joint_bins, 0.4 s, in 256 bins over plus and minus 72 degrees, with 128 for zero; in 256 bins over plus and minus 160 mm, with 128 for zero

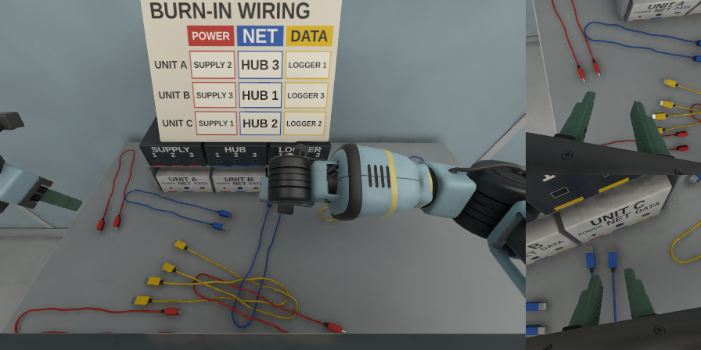R joints 94 22 -88 111 46 -94 95, 492 -57 95, 47 -7 -88, -15 -99 0, 28. L joints 104 87 -77 127 87 -78 21, 409 383 204, 30 -11 -95, -35 -94 0, 44. Torso joints 453. Base. Head 0 48. Camera 164 0 547, 67 0 -74, 0 -100 0

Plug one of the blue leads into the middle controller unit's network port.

123 111 125 107 119 129 135 65 128 128 128 128 128 128 128 103 128 128 128 128 128 128
